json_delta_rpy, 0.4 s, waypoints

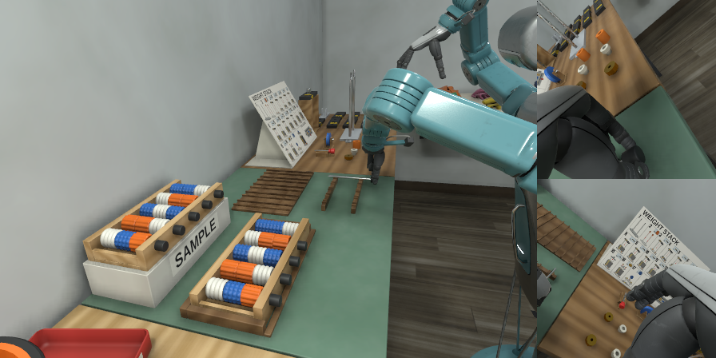R 440 -282 317, 0 0 -100, 100 0 0, 96, tips 15 -12 123, 21 106 124, 4 106 125. L 531 -140 28, 0 0 -100, -33 94 0, 7, tips 15 -31 125, 15 -63 126, 6 -43 74. Base. Camera 323 878 447, 46 -80 -37, -88 -47 -7

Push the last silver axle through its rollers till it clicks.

{"left": {"position": {"x": 0.4, "y": 0.8, "z": 1.7}, "grip": 0.00, "thumb": {"thumb_x": 2.1, "thumb_y": -19.2, "thumb_z": -7.3}, "index": {"index_x": 3.1, "index_y": 19.5, "index_z": -7.4}, "middle": {"middle_x": 0.0, "middle_y": -0.2, "middle_z": -4.0}}}
